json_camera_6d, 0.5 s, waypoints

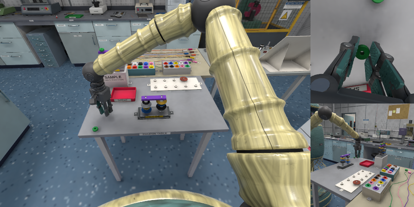R -263 36 751, -1 73 69, -89 -32 32, 23. Camera 596, 0 -73 -68
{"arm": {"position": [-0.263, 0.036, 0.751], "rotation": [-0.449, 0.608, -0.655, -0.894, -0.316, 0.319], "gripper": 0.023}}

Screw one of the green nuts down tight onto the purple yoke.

{"arm": {"position": [-0.224, -0.049, 0.676], "rotation": [-0.154, 0.676, -0.720, -0.988, -0.113, 0.105], "gripper": 0.014}}
